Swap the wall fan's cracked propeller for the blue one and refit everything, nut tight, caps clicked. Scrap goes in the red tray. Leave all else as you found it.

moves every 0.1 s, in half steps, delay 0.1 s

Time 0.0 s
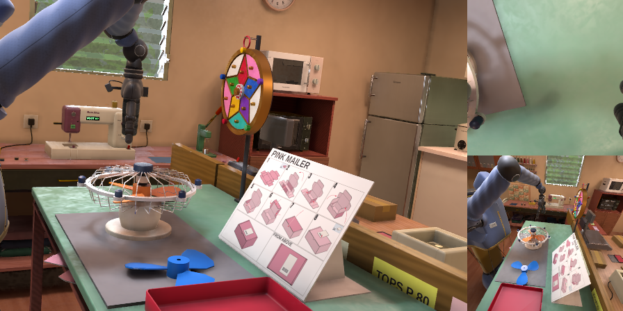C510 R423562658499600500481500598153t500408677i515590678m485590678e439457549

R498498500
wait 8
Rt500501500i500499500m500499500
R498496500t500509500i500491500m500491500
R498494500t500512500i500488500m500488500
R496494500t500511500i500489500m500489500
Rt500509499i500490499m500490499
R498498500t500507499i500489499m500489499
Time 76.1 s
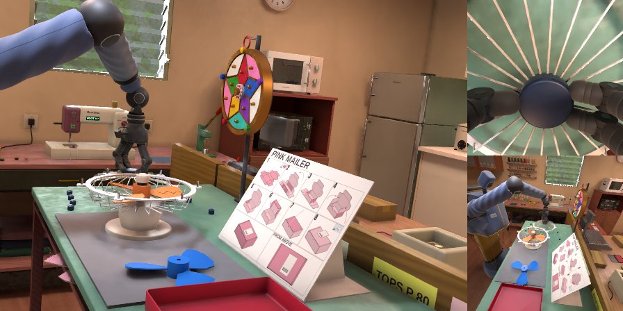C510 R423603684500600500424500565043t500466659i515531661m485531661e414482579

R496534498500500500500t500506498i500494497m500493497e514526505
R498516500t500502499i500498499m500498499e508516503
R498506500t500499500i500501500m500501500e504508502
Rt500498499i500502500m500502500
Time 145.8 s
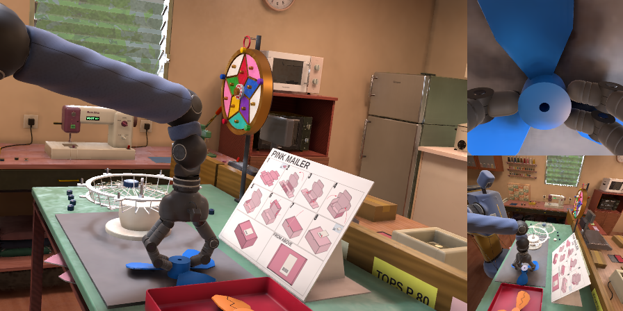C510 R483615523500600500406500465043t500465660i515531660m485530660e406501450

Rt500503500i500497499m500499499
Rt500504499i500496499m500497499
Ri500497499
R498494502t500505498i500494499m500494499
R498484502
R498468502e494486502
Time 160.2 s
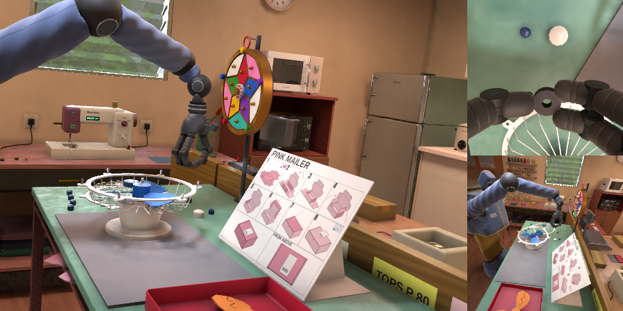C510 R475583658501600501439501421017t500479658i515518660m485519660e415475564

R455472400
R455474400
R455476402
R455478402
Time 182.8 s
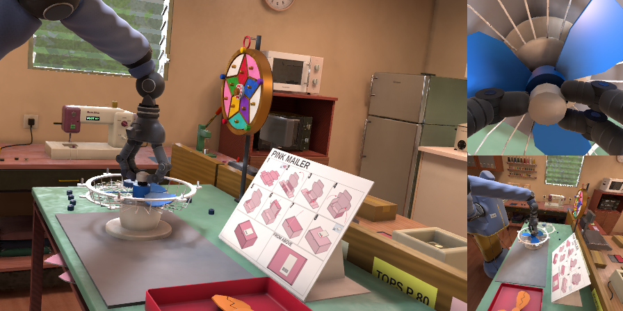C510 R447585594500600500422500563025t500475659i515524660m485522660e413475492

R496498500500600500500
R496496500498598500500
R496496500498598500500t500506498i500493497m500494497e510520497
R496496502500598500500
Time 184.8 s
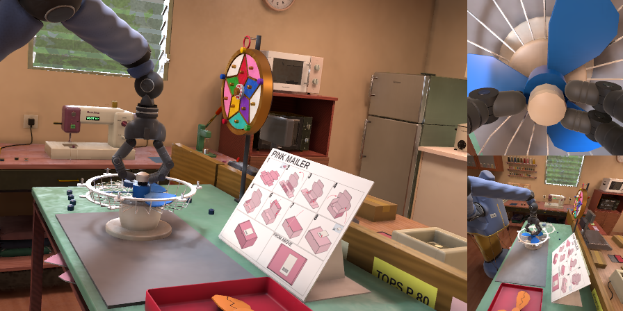C510 R447585594500600500597500526035t500470659i515528660m485527660e413474493

R498496500500444500500e492490501
R498498500500420500500
R498498502500406500500e490482505
R500496502500402500500
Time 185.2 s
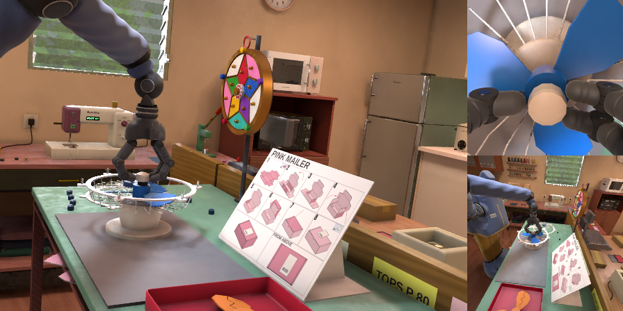C510 R447585594500600500581500559036t500470659i515528660m485528660e412472493

R500496502500400500500e487482507
R498498500500400500500
R498496500500400500500e487480509
R500496502500400500500
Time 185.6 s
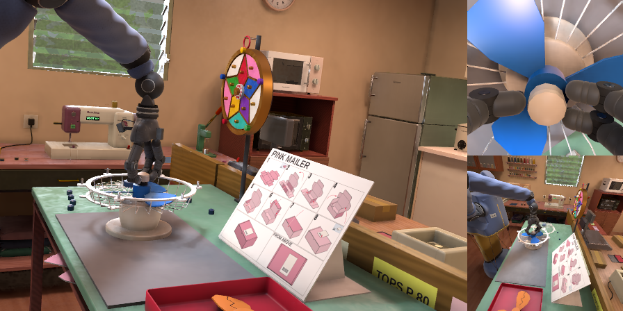C510 R447585594500600500521500598036t500470659i515528660m485528660e409468495

R500498502500400500500e487480511
R500498502500400500500
R500496502500400500500e485480513
R500498504500400500500
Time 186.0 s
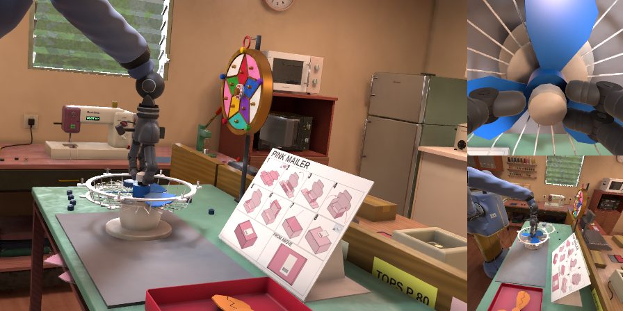C510 R447585594499600500442500581036t500470659i515528660m485528660e405462498

R498498504500400498500e485478515
R498498504500400500500
R498496504500400500500e485478515
R498498502500400500500
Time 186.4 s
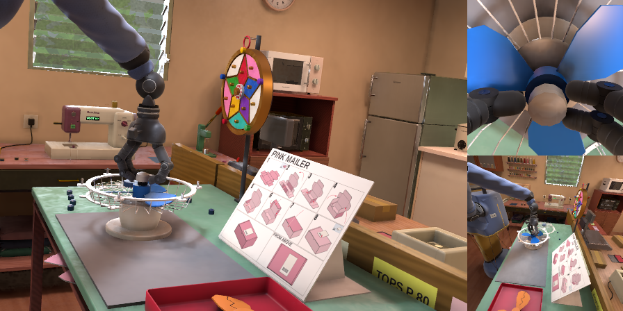C510 R448585594500600500404500530036t500470659i515528660m485528660e402458500

R498496504500400500500e483478517
R498496504500400500500
R496496504500400500500e483478519
R496498504500400500500
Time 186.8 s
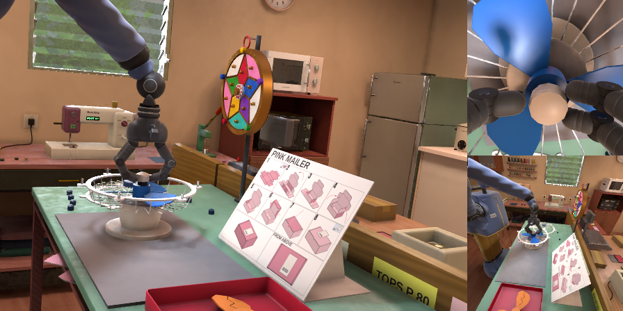C510 R448585595500600500409500458036t500470659i515528660m485528660e398453505

R496498502500400500500e481478519
R496498502500402500500
R496496502500402500500e478478520
R496496502500400500500
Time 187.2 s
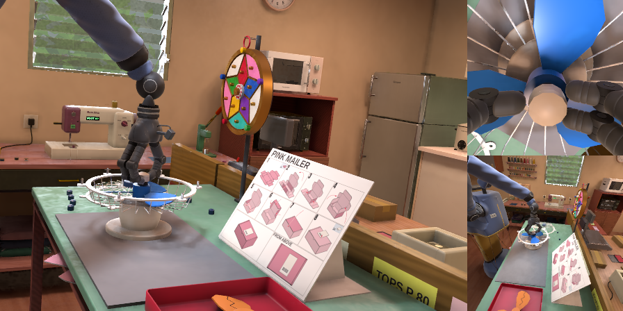C510 R447585595500600500470500405036t500470659i515528660m485528660e392447510

R496498502500398500500e480480523
R496498502500398500500
R496498500500398500500e478480524
R496498500500398500500
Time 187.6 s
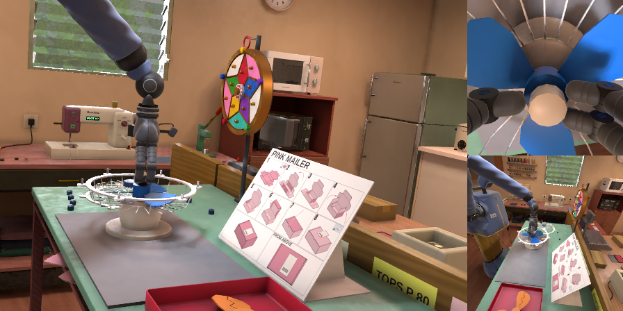C510 R447585595500600500534500406036t500470659i515528660m485528660e389443514

R496496500500402500500
R496498500500408500500e495494510
R498496500500418500500e517514481
R498498500500434500500t500507500i500495500m500495500e535530464
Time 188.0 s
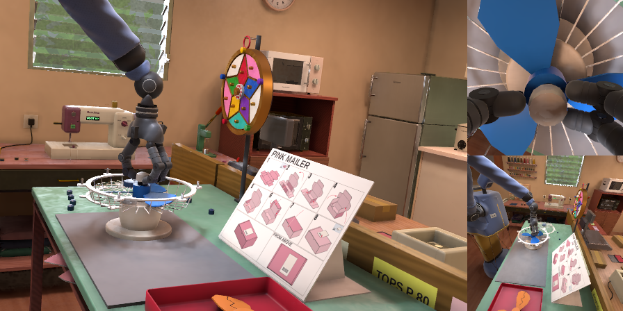C510 R446585594500600500591500459036t500470659i515528660m485528660e385440517

R500498500500460500500e530528468
R498498502500492500500i500495500m500495500e532530472
R496496506500530500500t500499500i500495500m500495500e549550456
R498498504500562500500t500498499i500495500m500499500e571574439
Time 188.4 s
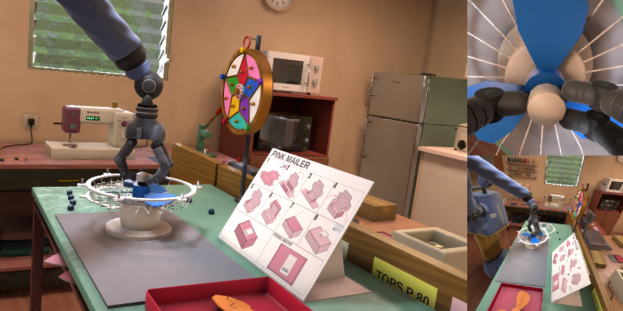C510 R447585594500600500598500481028t500474660i515524660m485524661e390444512

R500498502500584500500t500500498i500498499m500497498
R498498502500598500500t500504497i500498498m500495497
R496496506500602500500t500508497i500497498m500494497
R498496506500600500500i500497498
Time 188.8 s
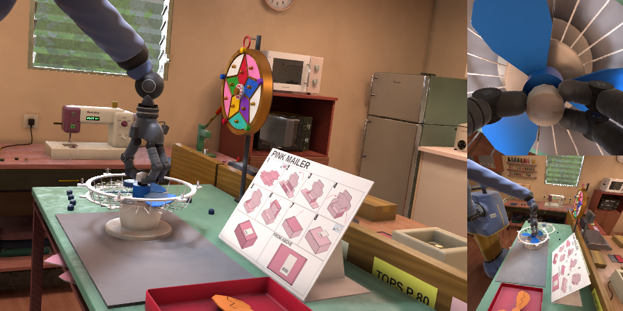C510 R447585595500600500566500425026t500474658i515522660m485523660e402457501

R498496504500600500500t500507498i500495498m500493498
R498496502500600500500
R500496502500600500500t500506497e519526491
R500496502500600500500i500494498m500493497
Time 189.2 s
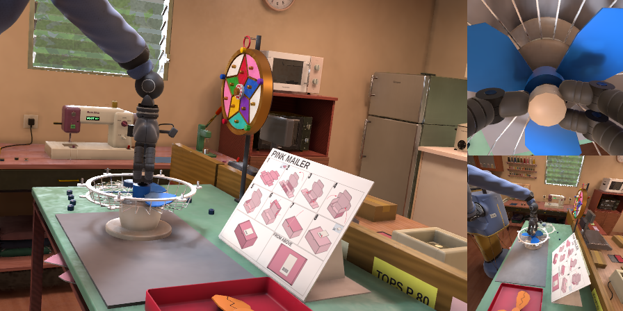C510 R447585595500600500499500400025t500475659i515522660m485523660e406463498

R498496502500600500500
R500496502500600500500e519524491
R500496502500600500500
R498496502498600500500
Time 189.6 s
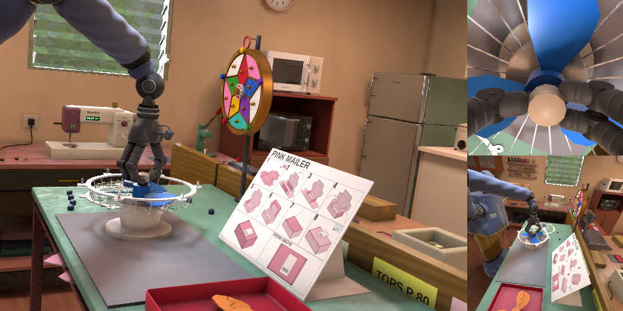C510 R447585594500600500439500421024t500476658i515522660m485523660e408467496

R498498502500596500500e506510498
R498496502500590498500
R498496502500592498500e508512495
R500496502500596500500
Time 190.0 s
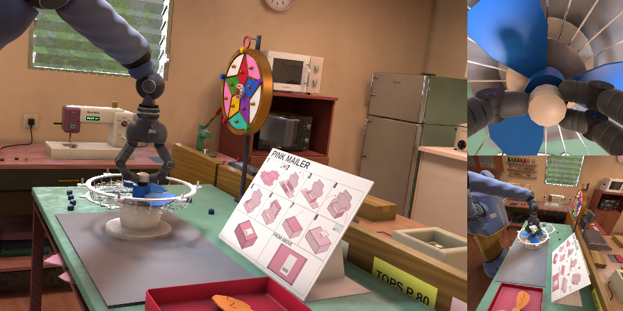C510 R447585594500600500401500487024t500475658i515521660m485523660e411470494

R498496502500600500500e515522493
R498496502500600500500
R498496502500600500500e513522493
R498496500500600500500
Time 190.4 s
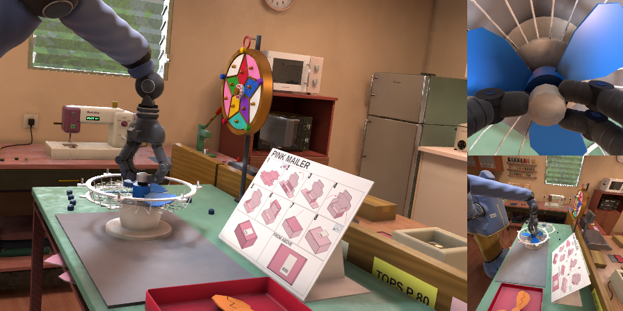C510 R447585594500600500413500549024t500475658i515522660m485523660e413473493

R498496502500600500500e512520495
R498496502500600500500
R498496502500598500500
R498496502500596500500e510520497
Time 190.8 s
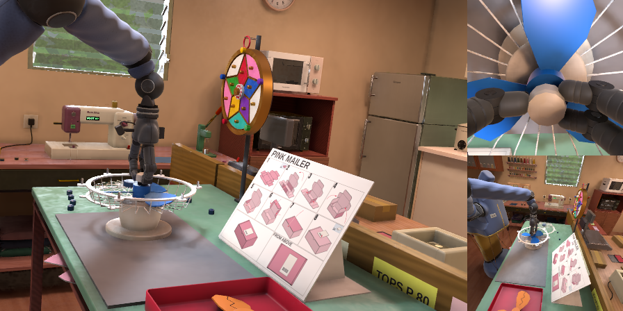C510 R447585594500600501477499597024t500475658i515521660m485522660e416479491

R498496502498596500500
R496496502498596500500e510516499
R498496502500596500500
R498496502500592500500e496492500
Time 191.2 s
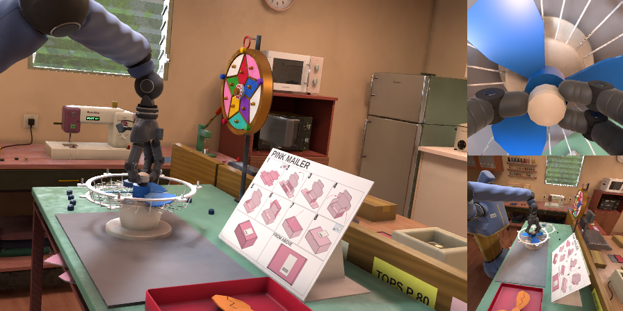C510 R447585594500600500538500593024t500475658i515521660m485522660e417481491

R498496502500590500500e488480503
R496496502500584500500e481470507
R496496502500576500500t500506498e479464508
R496496502500556500500t500503499i500498499m500497499
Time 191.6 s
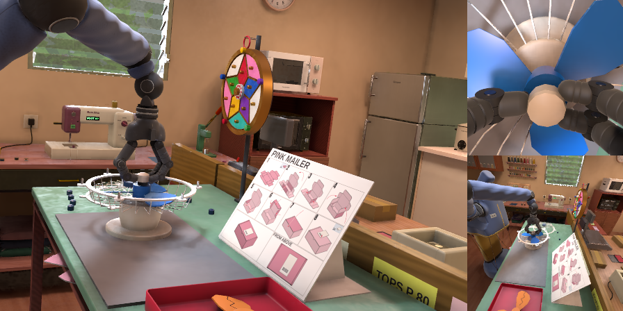C510 R447586594500600500587500550024t500475658i515521660m485522660e415478492

R498496502500530500500t500499500i500501500m500501500e496494500
R498496500500510500500t500498500i500502500m500502500
Rt500497500i500503500m500503500
Rt500496500i500504500m500504500
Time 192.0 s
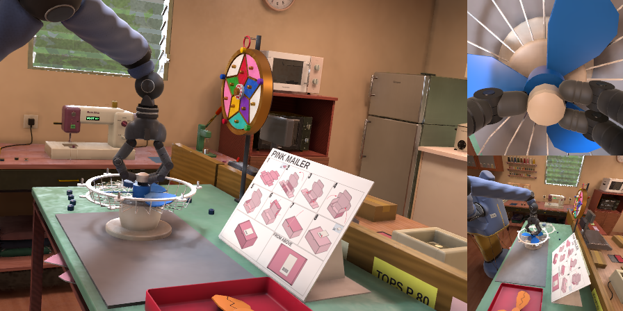C510 R447585594500600500597500525028t500473659i515523660m485524661e413474493

R498498502i500504500
Ri500504500
Ri500503500
R498498502500482500500
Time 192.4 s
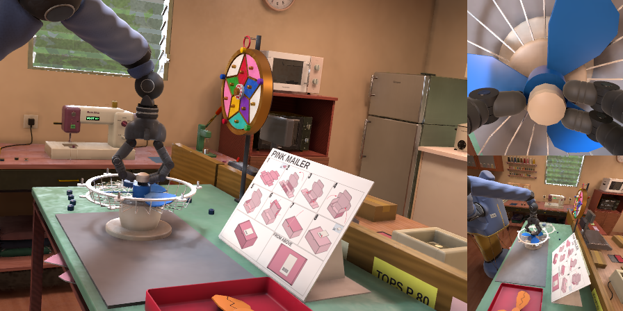C510 R447585594500600500597500525035t500470659i515527660m485527661e413474493

R498498500500458500500t500501500
R498498500500432500500t500501500e494490502
R498496500500414500500
R498496502500404500500m500501500e488482505
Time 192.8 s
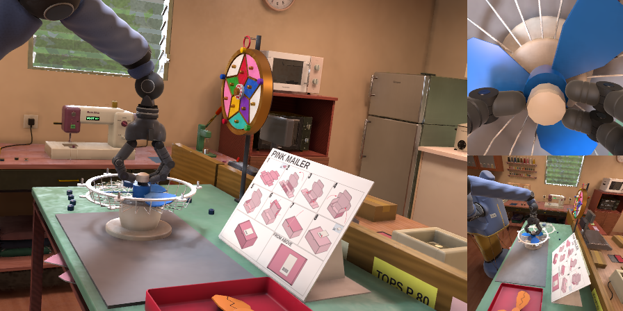C510 R447586594500600500581500558035t500470659i515528660m485528661e412472493

R498498502500402500500
R498498502500402500500e487482507
R500496500500402500500
R500496500500402498500e487482507
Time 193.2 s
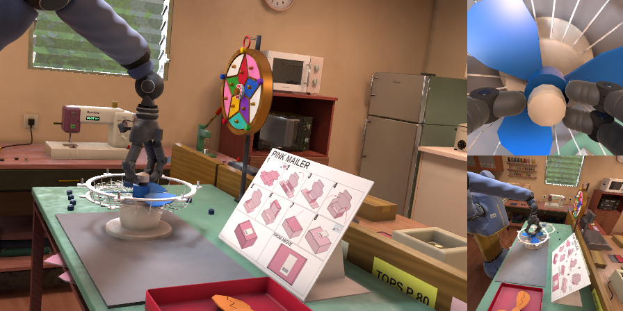C510 R447586594499600500531500595036t500470659i515528660m485528661e410469495

R500498502500402500500
R500496502500402500500e489480511
R500496502500402500500
R498496504500402500500e487480513
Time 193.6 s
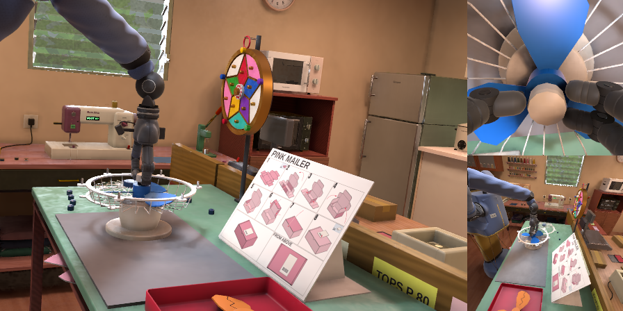C510 R448585594500600500452500588036t500470659i515528660m485528661e406463497

R498498504500402500500
R500496504500402500500e485480515
R498498502500402500500
R498498504500400500500e483478517
